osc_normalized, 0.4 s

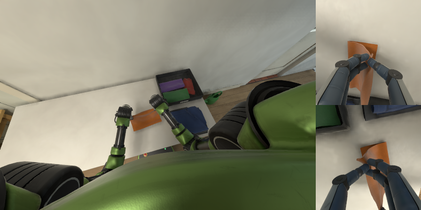R 452 -95 144, -4 0 -100, -100 7 4, 0, tips 0 -6 143, 12 6 147, -12 -2 144. L 433 125 133, -4 0 -100, 99 10 -4, 0, tips 0 6 146, 12 -6 147, -12 -8 147. Base. Camera 92 -16 955, 42 -12 -90, -26 -97 0

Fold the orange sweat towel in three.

[0.284, 0.018, -0.225, -0.005, 0.096, -0.001, 1.00, 0.000, 0.000, 0.000, 0.000, 0.000, 0.000, 0.000, 0.000, 0.000, 0.263, 0.015, -0.205, 0.006, 0.094, 0.018, 1.00, 0.000, 0.000, 0.000, 0.000, 0.000, 0.000, 0.000, 0.000, 0.000, 0.000, 0.000, 0.000]
